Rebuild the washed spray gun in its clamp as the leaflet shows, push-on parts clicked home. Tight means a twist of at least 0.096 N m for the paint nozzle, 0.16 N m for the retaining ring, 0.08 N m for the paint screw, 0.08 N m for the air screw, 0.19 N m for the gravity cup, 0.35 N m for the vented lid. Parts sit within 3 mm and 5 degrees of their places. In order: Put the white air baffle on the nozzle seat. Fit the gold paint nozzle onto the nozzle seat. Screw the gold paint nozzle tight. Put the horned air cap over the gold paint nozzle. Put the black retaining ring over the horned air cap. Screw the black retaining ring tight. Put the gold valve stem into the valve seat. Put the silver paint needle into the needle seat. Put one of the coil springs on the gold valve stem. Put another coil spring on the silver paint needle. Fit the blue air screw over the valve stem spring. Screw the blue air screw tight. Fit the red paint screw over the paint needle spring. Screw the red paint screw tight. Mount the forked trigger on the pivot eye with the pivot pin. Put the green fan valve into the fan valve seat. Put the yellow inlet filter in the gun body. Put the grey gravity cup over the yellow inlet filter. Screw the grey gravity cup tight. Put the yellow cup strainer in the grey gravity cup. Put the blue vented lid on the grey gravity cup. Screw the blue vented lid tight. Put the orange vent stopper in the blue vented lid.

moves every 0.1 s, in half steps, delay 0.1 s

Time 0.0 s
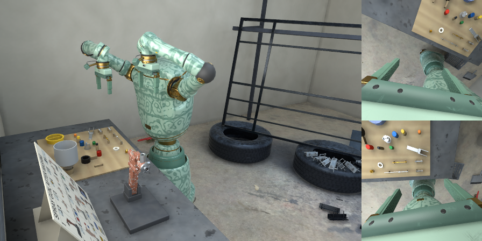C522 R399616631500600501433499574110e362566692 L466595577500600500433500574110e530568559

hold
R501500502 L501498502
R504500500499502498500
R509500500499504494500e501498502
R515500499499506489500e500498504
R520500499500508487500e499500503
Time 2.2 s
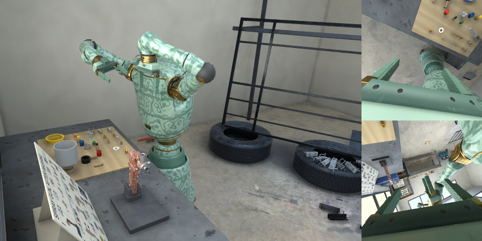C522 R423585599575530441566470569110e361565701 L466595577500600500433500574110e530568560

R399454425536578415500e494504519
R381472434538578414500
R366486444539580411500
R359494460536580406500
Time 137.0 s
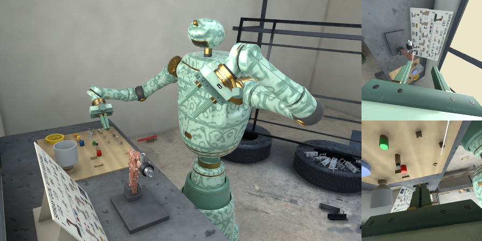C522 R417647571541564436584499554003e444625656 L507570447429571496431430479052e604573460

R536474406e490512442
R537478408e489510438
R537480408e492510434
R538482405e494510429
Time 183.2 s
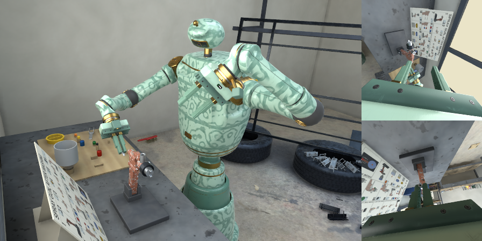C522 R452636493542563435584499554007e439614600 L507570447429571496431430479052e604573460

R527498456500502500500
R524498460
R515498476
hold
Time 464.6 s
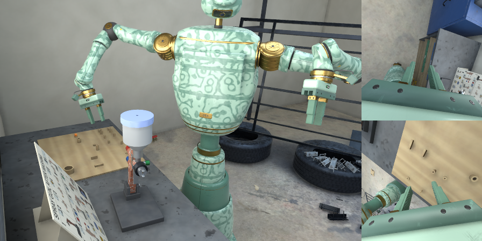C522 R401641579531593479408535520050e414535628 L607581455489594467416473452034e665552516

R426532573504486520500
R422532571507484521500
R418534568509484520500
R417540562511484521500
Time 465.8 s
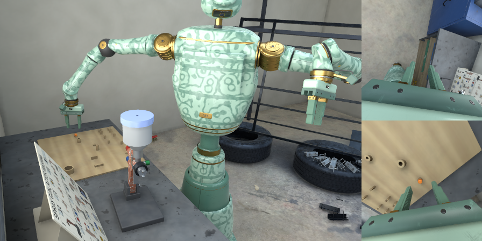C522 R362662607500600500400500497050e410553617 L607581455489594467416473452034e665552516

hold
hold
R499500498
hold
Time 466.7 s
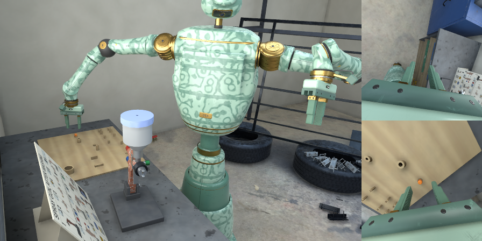C522 R362664607500600500400500497045e409555617 L607581455489594467416473452034e665552516

R509550504501500497500
R504538503
R503526501
R500518500
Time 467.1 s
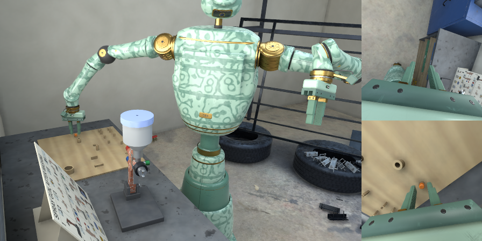C522 R363673607502600501400502497028e410563613 L606581455489594467416473452034e665552516

R500510500
hold
hold
hold
R500500500500500500472
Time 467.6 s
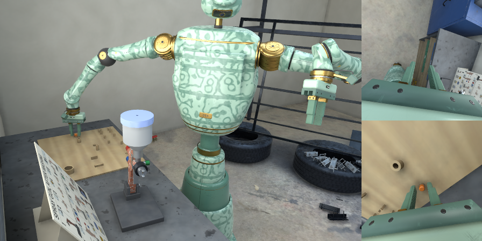C522 R363674607501600501400502497028e410564612 L606581455489594467416473452034e665552516

hold
hold
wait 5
R501498502
hold
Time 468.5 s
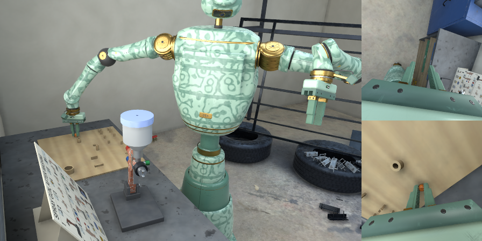C522 R363674607502600501400502497012e410564612 L606581455489594467416473452034e665552516

hold
hold
R501490502
R501482502
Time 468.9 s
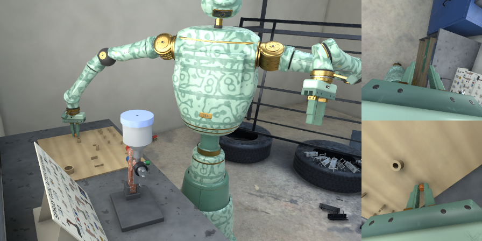C522 R363673607501600501400501497012e410563612 L606581455489594467416473452034e665552516

R501470502
R504460495
R518448474500508500500
R534436453500516500500
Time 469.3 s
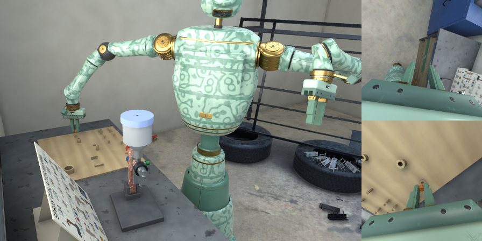C522 R365665605501600501400501499012e409554617 L606581455489594467416473452034e665552516

R543432441499520498500
R548432433499520498500
R551436430499520498500
R552438427499520498500
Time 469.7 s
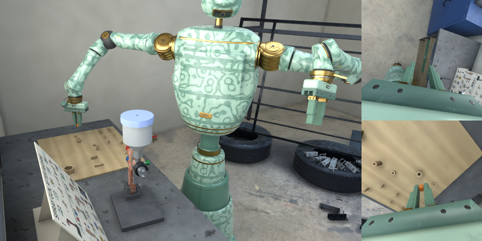C522 R375650591501600501401500514012e412542624 L607581455489594467416473452034e665552516

R554440426501520497500
R554440426501520497500
R554442426499520498500
R555444425499520498500
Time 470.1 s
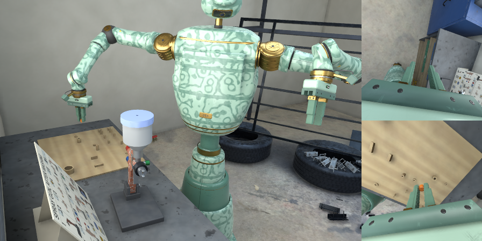C522 R386637575501600501404500529012e413537626 L607581455489594467416473452034e665552516

R557444424499520498500
R557446424499520498500
R556446423501520497500
R554446423501520497500
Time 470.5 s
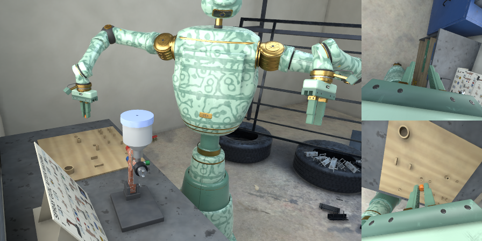C522 R398625558501600501410500543012e411539623 L607581455489594467416473452034e665552516

R556448423500520500500
R557448424500520500500
R557450424501520497500
R556450423501520497500
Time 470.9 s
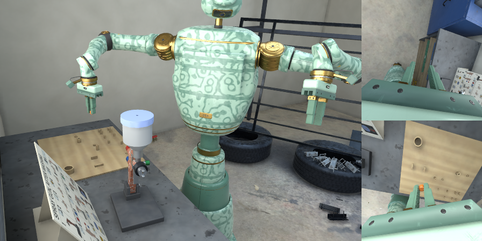C522 R410613542501600501417500556012e408548613 L607581455489594467416473452034e665552516

R556450423499520498500
R558450422500518500500e495540414
R558452422500518500500
R560452421500520500500
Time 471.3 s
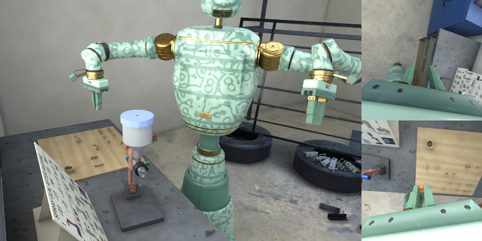C522 R422602524500600501426500567012e407557594 L606581455489594467416474452034e665552516

R558454422501520497500
R556452423499520498500
R558452422500520500500
R558454422500520500500
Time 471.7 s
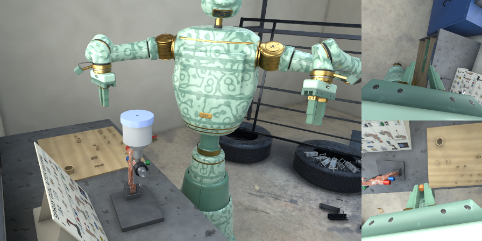C522 R434591507501600501437499578012e410555572 L606581455489594467416474452034e665552516

R558454422498520501500
R556456423497520499500
R558458422499520498500
R560458421499520498500
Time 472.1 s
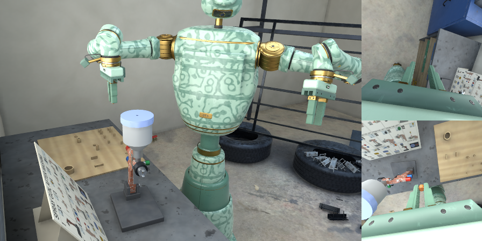C522 R447582489501600502450499587012e419547553 L606581455489594467416474452034e665552516

R560460421498518501500
R559462419498518501500
R559466419497520499500
R559472419497520499500
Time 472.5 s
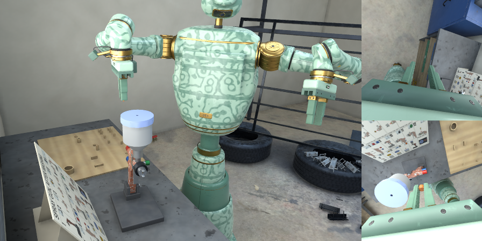C522 R460573471500600502464498593012e435538536 L607581455489594467416474452034e665552516

R554482423497520499500
R551492430497520499500
R535510452498518501500
R521522471496518502500
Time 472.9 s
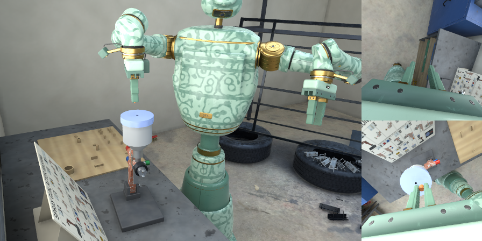C522 R470571456500600502478498597012e455534525 L607581454489594467416473452034e665552516

R507518487
hold
R498502501
hold
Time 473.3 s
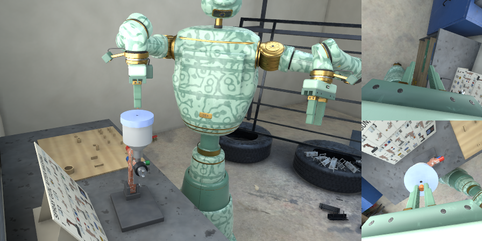C522 R471574455500600500482500598012e456535524 L606581455489594467416473452034e665552516

R500502500
R497516499502502499500
R496528500
R496526502
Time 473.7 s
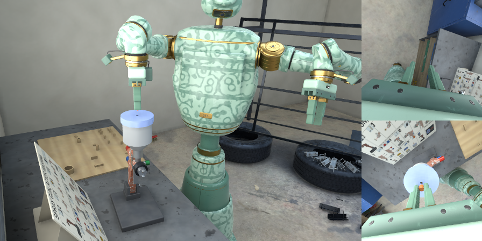C522 R471577455500600501483499599012e456537524 L607581455489594467416473452034e665552516

R498516501
R500512500
R501510502
R501510502
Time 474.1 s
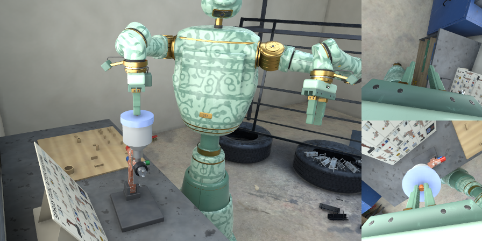C522 R471580454500600501483499599012e455539524 L607581455489594467416473452034e665552516

hold
hold
R499510503
R501516502
R501520502
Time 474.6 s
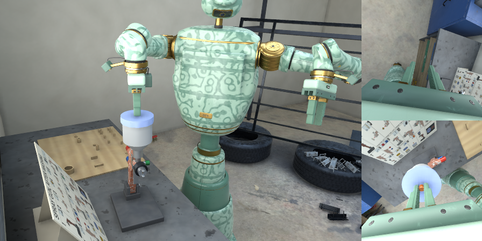C522 R471580454500600500483500599012e455539524 L607581455489594467416473452034e665552516

R501526502
hold
hold
hold
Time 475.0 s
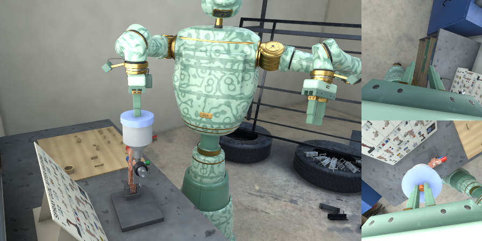C522 R471581454500600500483500599012e455539524 L607581455489594467416473452034e665552516

R501516502
R501508502
R501502502
R501496502
hold
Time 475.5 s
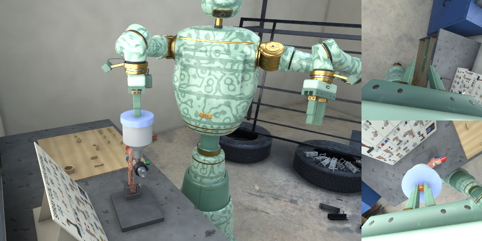C522 R471581454500600501483499599012e455539524 L607581454489594467416473452034e665552516

hold
R501496502500500500516
hold
R501490502
R501482502
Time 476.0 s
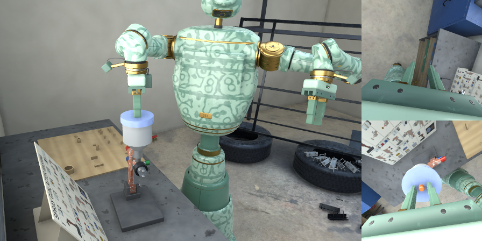C522 R471580454500600501483499599028e456538524 L607581455489594467416473452034e665552516

R498472501
R502466504
R521468514
R542476528
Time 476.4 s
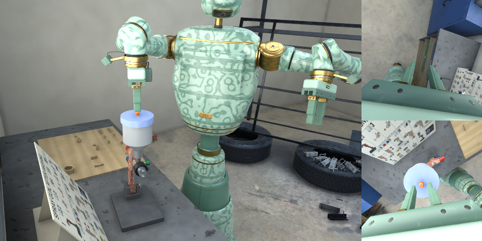C522 R472574455500600501483499599028e456535524 L607581454489594467416473452034e665552516

R563482541
R578486549
R575494546
R561498538e497482506
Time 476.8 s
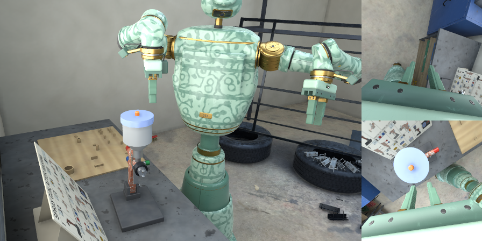C522 R486571464500600500483500599028e453532526 L607581455489594467416473452034e665552516

R535500522e498484505
hold
R501498502
hold
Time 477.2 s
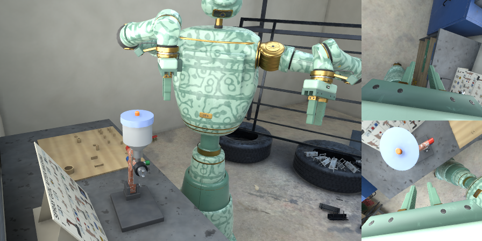C522 R492571468500600501483499599028e453529526 L607581455489594467416473452034e665552516

R501500502
hold
hold
hold
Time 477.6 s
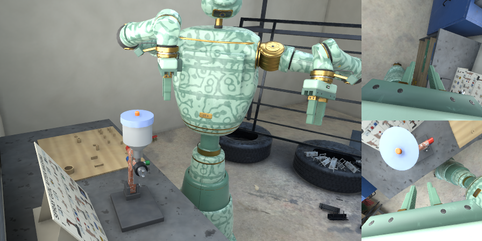C522 R492570468500600501483499599028e453529526 L607581455489594467416473452034e665552516

hold
hold
hold
hold
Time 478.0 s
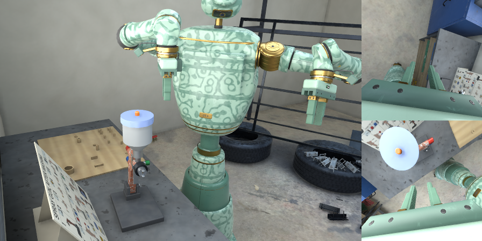C522 R492571468500600501483499599028e453530526 L607581455489594467416473452034e665552516

hold
hold
hold
hold
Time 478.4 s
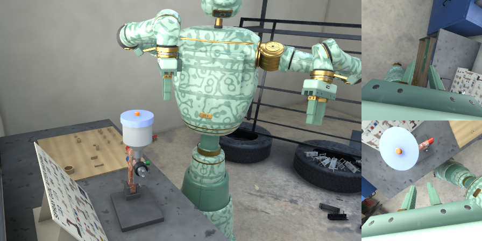C522 R492571468500600501483499599028e453530526 L607581455489594467416473452034e665552516

done
